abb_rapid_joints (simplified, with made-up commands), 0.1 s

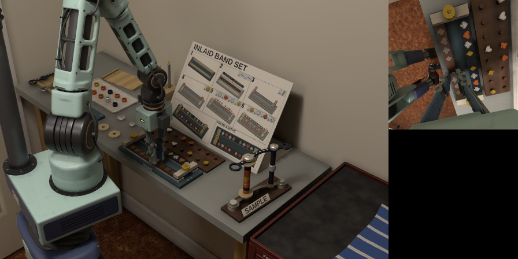R joints -44 20 -26 140 21 23 77, 320 105 52, 1 0 -100, 97 22 1, 18. Torso joints 395. Base. Camera -340 -1125 1093, 45 69 -56, 84 -54 0
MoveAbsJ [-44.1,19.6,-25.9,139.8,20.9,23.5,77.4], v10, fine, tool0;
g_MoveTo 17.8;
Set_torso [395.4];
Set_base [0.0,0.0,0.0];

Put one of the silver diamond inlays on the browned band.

MoveAbsJ [-43.2,20.1,-24.9,140.0,21.8,22.8,76.4], v40, fine, tool0;
g_MoveTo 15.0;
Set_base [0.0,0.1,0.0];
